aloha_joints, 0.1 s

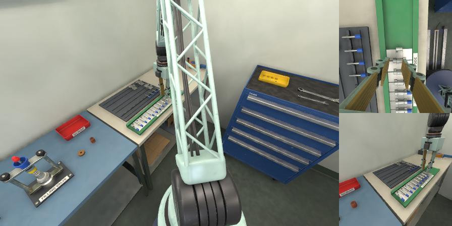R joints 46 42 105 0 33 -126, 567 -548 72, 1 -1 -100, -98 17 -1, 36. Torso joints 153. Camera 27 143 726, 42 -58 -70, -81 -58 0
[0.796, 0.728, 1.825, 0.002, 0.578, -2.193, 0.21, 0.153]

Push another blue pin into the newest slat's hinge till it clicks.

[0.765, 0.741, 1.795, 0.002, 0.604, -1.832, 0.15, 0.153]
